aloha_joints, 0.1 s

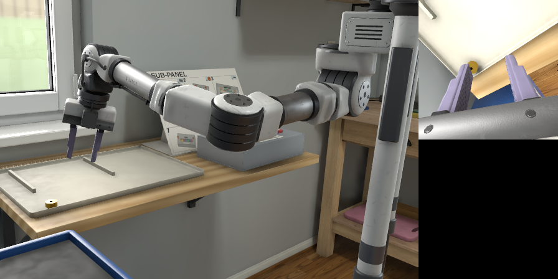R joints -75 84 75 91 105 95 35, 754 311 118, 19 10 -98, -72 -66 -21, 42. Torso joints 640. Base. Camera 58 1035 407, 44 -87 -24, -89 -46 4
[-1.317, 1.460, 1.317, 1.589, 1.825, 1.658, 0.616, 0.39, 0.640, 0.000, 0.000, 0.000]

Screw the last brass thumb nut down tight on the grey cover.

[-1.228, 1.449, 1.335, 1.299, 1.801, 1.686, 0.503, 0.39, 0.640, 0.000, 0.000, 0.000]
